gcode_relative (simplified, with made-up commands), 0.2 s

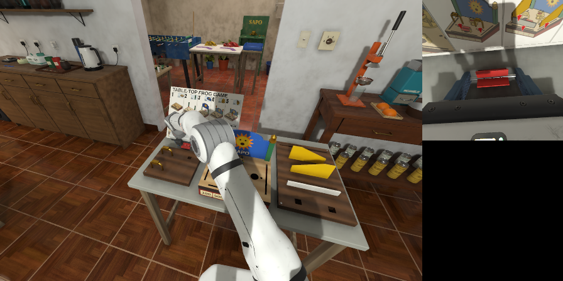R 683 417 -7, 36 -5 -93, -12 -99 0, 79. Base. Camera 8 164 603, 76 12 -63, 16 -99 0

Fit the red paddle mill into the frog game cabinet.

G91 G1 X-0.6 Y-1.1 Z12.5 A0.0 B0.0 C0.0 S75.2
